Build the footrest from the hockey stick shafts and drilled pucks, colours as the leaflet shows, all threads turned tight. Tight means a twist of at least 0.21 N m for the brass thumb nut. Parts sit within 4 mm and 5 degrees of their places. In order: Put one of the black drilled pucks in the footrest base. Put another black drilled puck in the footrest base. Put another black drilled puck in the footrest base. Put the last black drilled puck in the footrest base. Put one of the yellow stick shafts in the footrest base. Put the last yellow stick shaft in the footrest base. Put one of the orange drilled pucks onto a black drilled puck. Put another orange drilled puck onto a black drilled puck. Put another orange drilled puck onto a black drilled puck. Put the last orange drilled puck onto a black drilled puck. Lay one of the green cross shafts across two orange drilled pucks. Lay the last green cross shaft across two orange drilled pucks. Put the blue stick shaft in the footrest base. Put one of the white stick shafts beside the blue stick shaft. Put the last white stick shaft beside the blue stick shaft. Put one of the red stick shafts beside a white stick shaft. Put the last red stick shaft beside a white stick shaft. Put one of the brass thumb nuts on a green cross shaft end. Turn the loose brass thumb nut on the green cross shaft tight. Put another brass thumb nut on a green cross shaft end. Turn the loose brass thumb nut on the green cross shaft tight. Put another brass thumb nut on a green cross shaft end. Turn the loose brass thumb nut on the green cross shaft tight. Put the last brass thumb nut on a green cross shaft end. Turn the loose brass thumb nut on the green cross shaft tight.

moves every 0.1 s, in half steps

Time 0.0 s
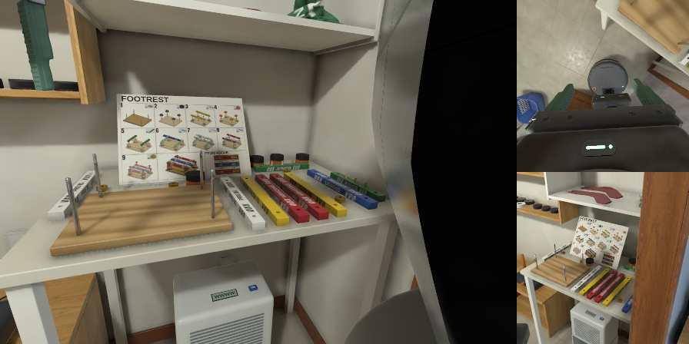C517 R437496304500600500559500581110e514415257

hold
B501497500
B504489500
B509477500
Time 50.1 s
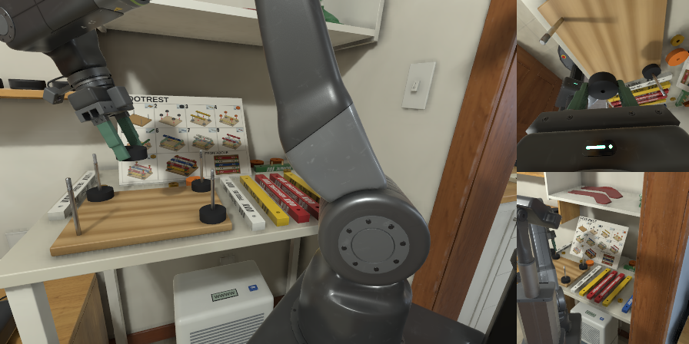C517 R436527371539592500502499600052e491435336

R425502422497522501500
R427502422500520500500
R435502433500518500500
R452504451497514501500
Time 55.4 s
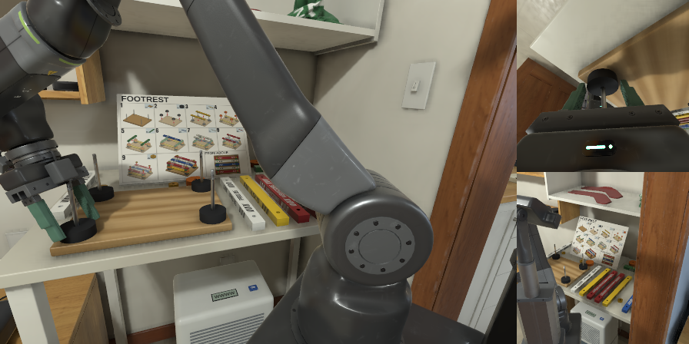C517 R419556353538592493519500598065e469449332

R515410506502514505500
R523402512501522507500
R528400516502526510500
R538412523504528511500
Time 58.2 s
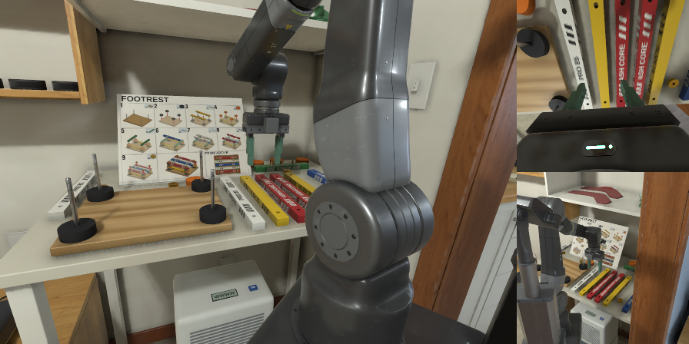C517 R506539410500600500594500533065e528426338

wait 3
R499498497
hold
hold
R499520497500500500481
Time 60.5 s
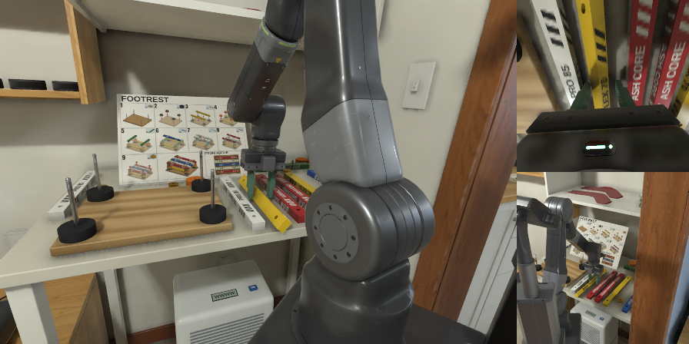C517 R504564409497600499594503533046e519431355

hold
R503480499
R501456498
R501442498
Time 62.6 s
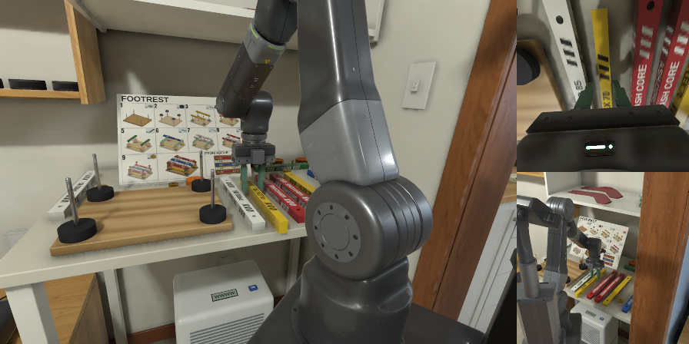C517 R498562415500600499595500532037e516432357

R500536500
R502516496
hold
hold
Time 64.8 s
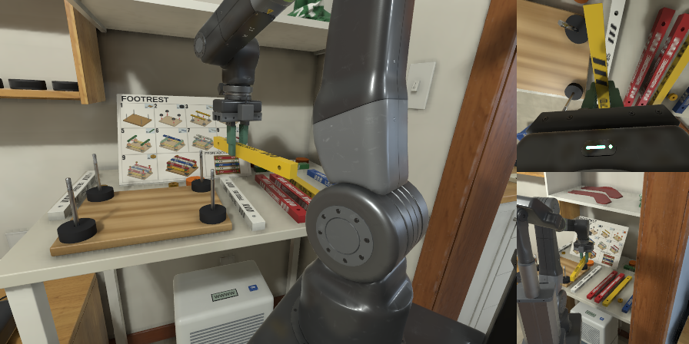C517 R486530402500600501578500562019e528425333

R419470456500438500500
R409490465499432502500
R401502481497430501500
R398506499498428499500
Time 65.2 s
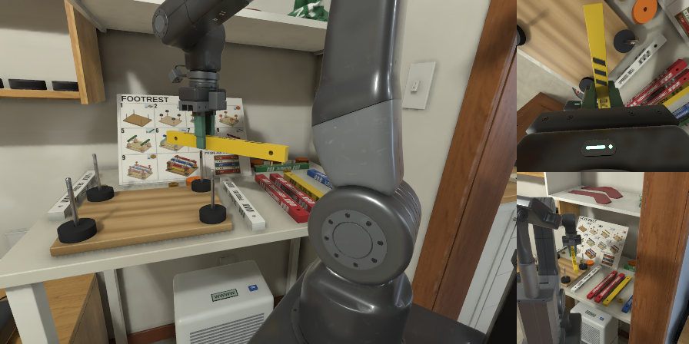C517 R467526394500600500539500592019e523426333

R399508517500430500500
R403506532499434502500
R410506546499440502500
R419506550500446500500
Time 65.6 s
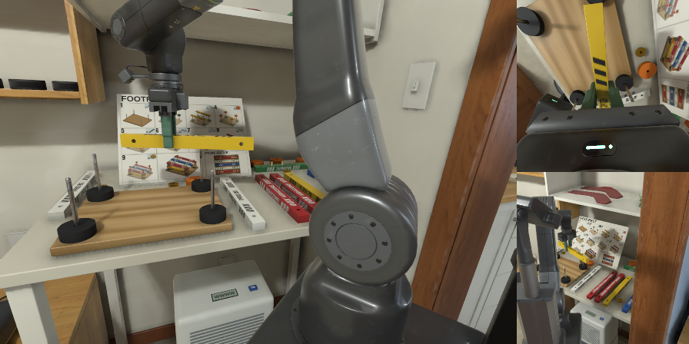C517 R446527400500600500489500599019e507430342

R440506542502460501500
R462506532501474503500
R484502517
R496498505500496500500
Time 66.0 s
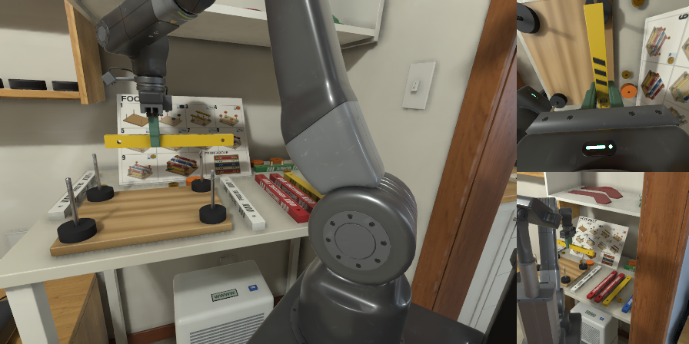C517 R436529407500600500468500595019e498434348

hold
hold
R503500499
hold
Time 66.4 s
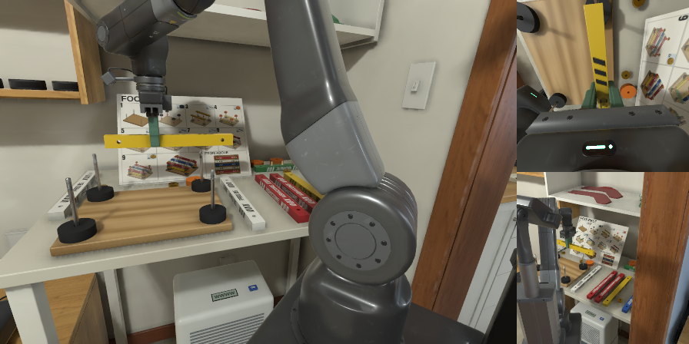C517 R436529407500600500467500594019e498434348

hold
R505498498
hold
R503498499
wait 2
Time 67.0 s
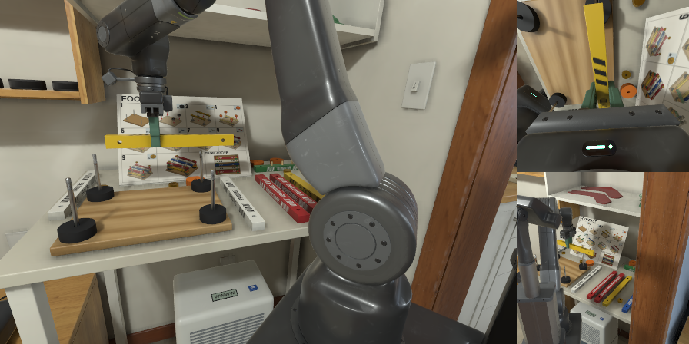C517 R436529407500600500467500594019e498434348

R522498475500510500500
R545496452500522500500
R561492435502530501500
R572494429501536498500
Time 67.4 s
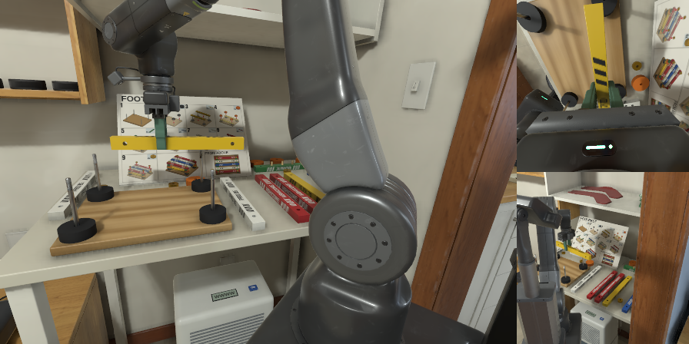C517 R445528399499600500481500598019e507430342

R580496432501542498500
R584494438498548499500
R591494450498554499500
R597494468500562500500
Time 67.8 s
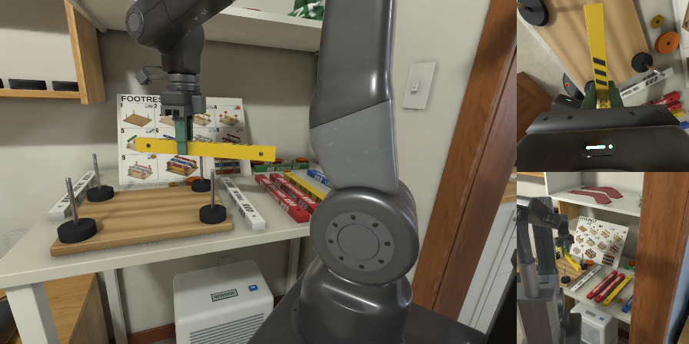C517 R463528386500600500517500598019e524425331

R597492497500568500500
R593494527499570497500
R579504554499566497500
R564516574501560498500
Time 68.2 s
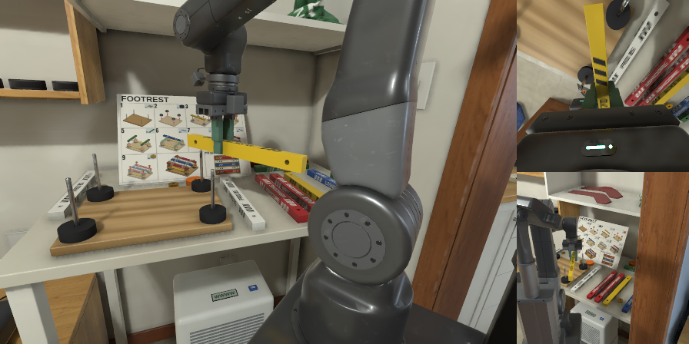C517 R483527390499600500564500577019e533425326

R548534580501550498500
R537552581501540498500
R527564579500534500500
R523568578500530500500
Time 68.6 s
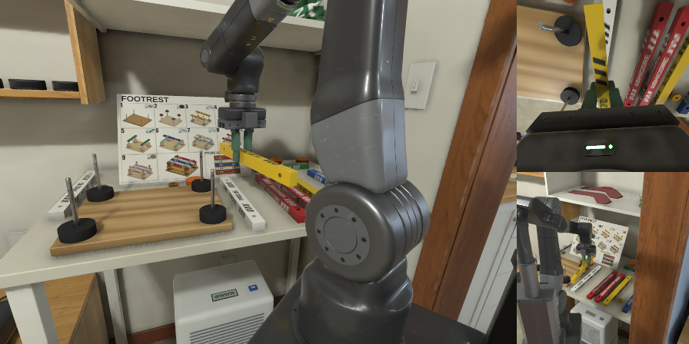C517 R491538408499600500586501552019e524426339

R521566577501528498500
R517564575501526498500
R510566552500516500500
R505566528502508501500
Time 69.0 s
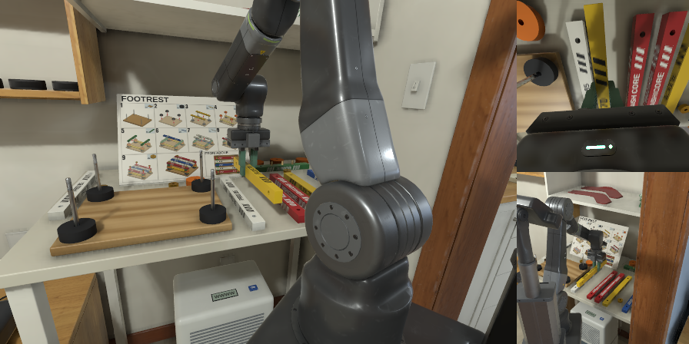C517 R495553422500600499594500535019e516432357

R502558510
R502548501
R500534500
R500522500
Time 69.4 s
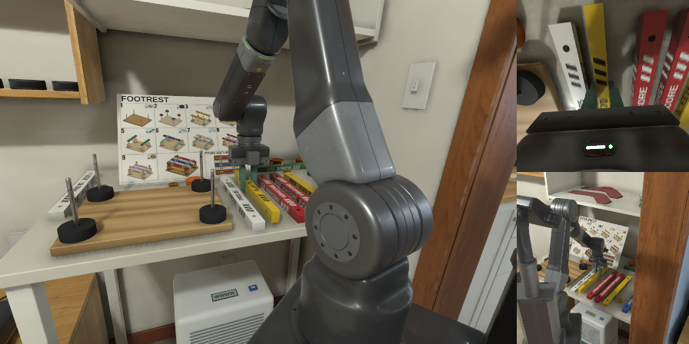C517 R495564424500600500594500534019e512436364

R499510497
hold
hold
hold
R501500498500500500510
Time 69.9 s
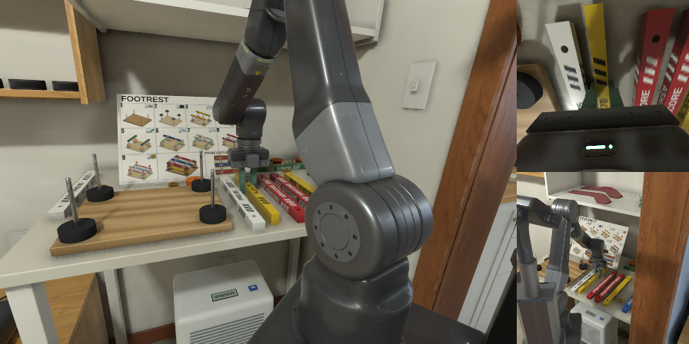C517 R495565424500600500594500534019e511436365

hold
hold
hold
R503494493
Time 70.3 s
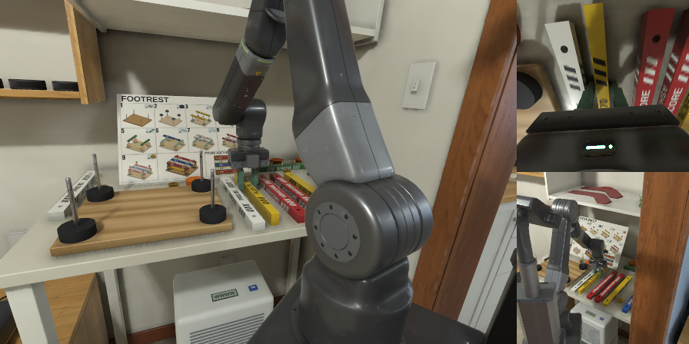C517 R495565424500600500594500534029e511436366

R506486481
R512480468
R515476456
R516482459
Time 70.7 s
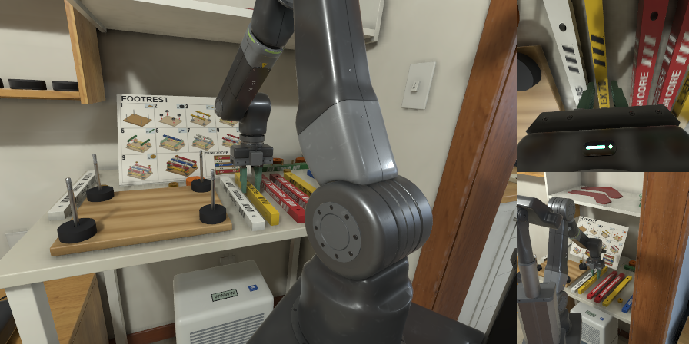C517 R498561416500600500594500534029e514433359

R516490474
R516494489
R518492499
R520490504
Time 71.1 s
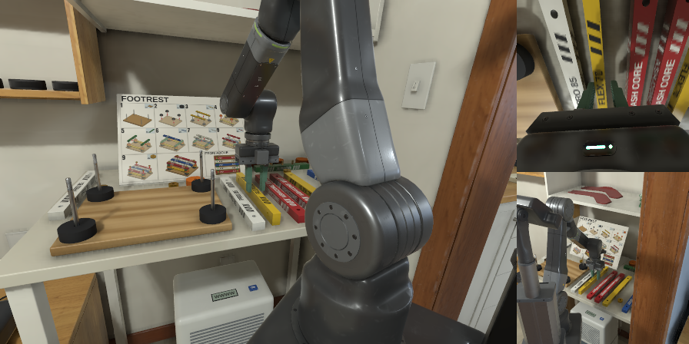C517 R501560415500600500594500534030e517431356

R523490508
R521494507
R520498504
R513488499
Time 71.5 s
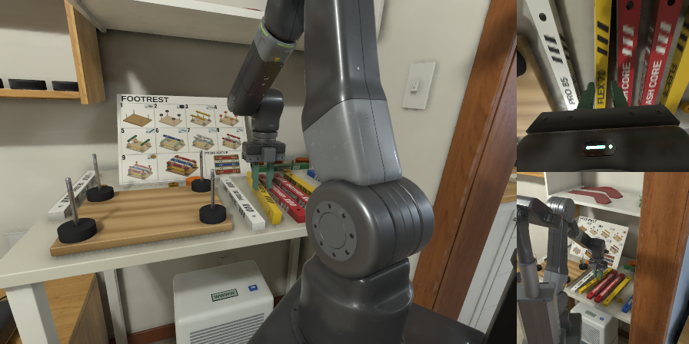C517 R506558416500600500594500534030e519431356

R508470492
R504454482
R501444472
R500454474
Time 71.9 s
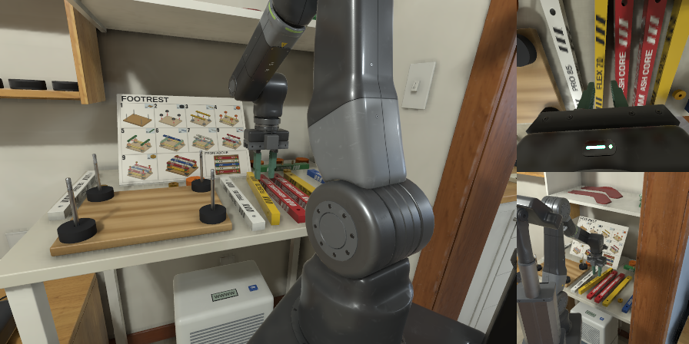C517 R506548412500600500594500534029e523428347

R499478487
hold
hold
hold
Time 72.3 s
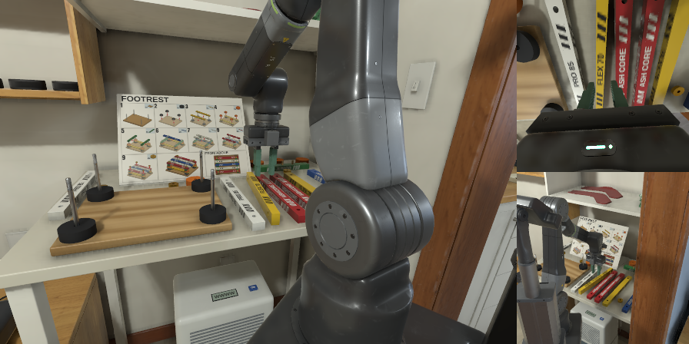C517 R506547412500600500594500534029e525427344

hold
hold
R498498499
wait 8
R496516505500506500500
R493534510500514500500
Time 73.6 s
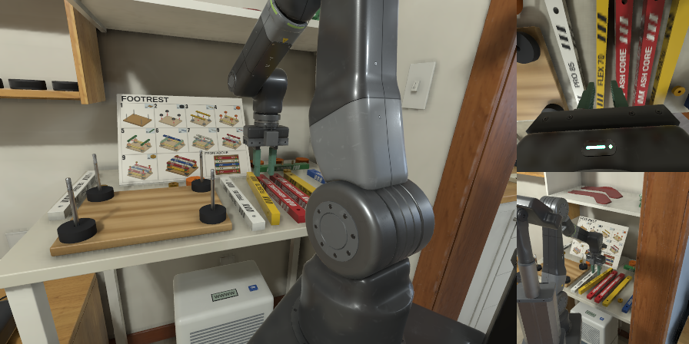C517 R506548412500600500595500532029e524428346

R490544513500518500500
R491542511500516500500
R494536508500510500500
R498530504
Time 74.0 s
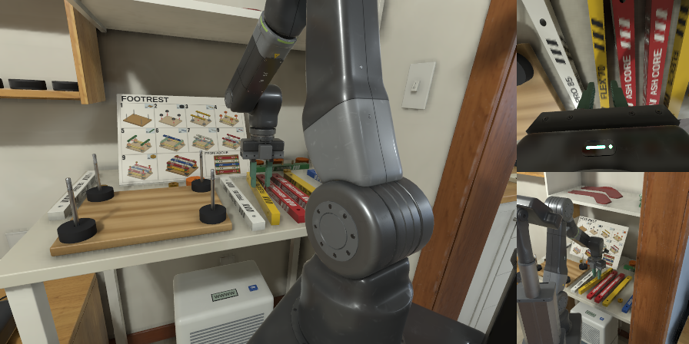C517 R504557415500600499598500522029e519430354

R501524498
R501520498
R501512498
hold
